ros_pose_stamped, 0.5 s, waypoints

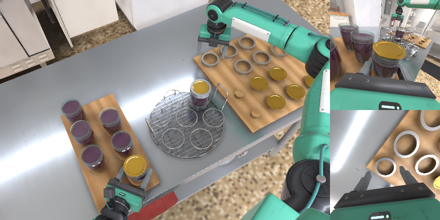R 567 -648 64, 1 1 -100, -87 -49 -2, 85. L 457 -116 55, 33 -91 -24, -94 -34 0, 65. Base. Camera 194 31 882, 35 -38 -86, -75 -66 -2
right_pose: {position: {x: 0.5670, y: -0.6478, z: 0.0636}, orientation: {x: -0.864, y: 0.504, z: -0.001, w: 0.008}}
right_gripper: {position: 0.0847}
left_pose: {position: {x: 0.4574, y: -0.1162, z: 0.0549}, orientation: {x: 0.645, y: -0.451, z: 0.506, w: 0.353}}
left_gripper: {position: 0.0654}
base: {forward: 0.0000, left: 0.0000, turn_left: 0.000}

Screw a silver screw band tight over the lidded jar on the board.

right_pose: {position: {x: 0.5672, y: -0.6477, z: 0.0275}, orientation: {x: -0.864, y: 0.504, z: -0.001, w: 0.004}}
left_pose: {position: {x: 0.4574, y: -0.1162, z: 0.0552}, orientation: {x: 0.645, y: -0.451, z: 0.506, w: 0.353}}
left_gripper: {position: 0.0498}
base: {forward: -0.0001, left: 0.0000, turn_left: 0.000}
